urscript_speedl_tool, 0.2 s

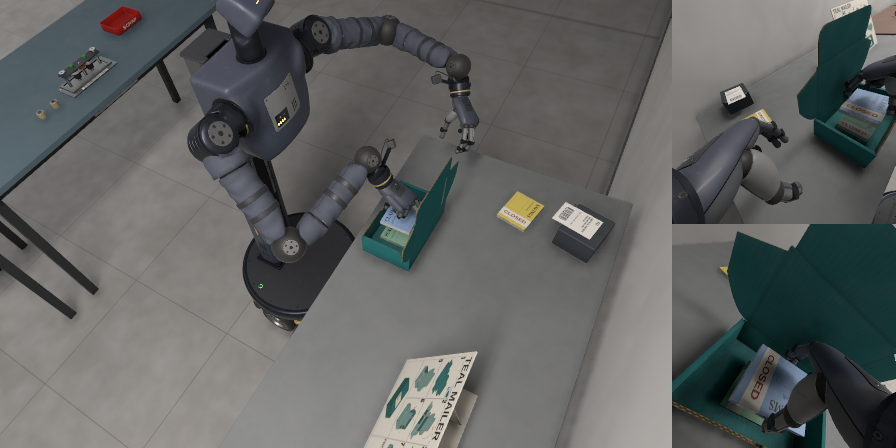R 89 1158 833, 0 100 0, 85 0 -53, 88, tips 13 -6 124, 24 97 125, 6 98 125, -10 43 56, -22 42 51. L 252 1101 1050, -36 91 -23, -55 0 83, 62, tips 15 -9 124, 24 -86 125, 6 -86 125, -10 -40 66, -21 -39 59. Base. Camera 1255, -8 82 57, 100 10 0

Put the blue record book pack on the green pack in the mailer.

speedl(in_tool([-0.001, 0.002, 0.114, 0.00, 0.00, 0.00]), a=5) # right
rq_move(59) # right
set_thumb([0.000, 0.000, 0.000]) # right
set_index([0.000, 0.000, 0.000]) # right
set_middle([0.000, 0.000, 0.000]) # right
set_ring([0.000, 0.000, 0.000]) # right
set_little([0.000, 0.000, 0.000]) # right
speedl(in_tool([0.000, 0.000, 0.000, 0.00, 0.00, 0.00]), a=5) # left
rq_move(90) # left
set_thumb([0.000, 0.000, 0.000]) # left
set_index([0.000, 0.000, 0.000]) # left
set_middle([0.000, 0.000, 0.000]) # left
set_ring([0.000, 0.000, 0.000]) # left
set_little([0.000, 0.000, 0.000]) # left
set_base([0.000, 0.000, 0.00])
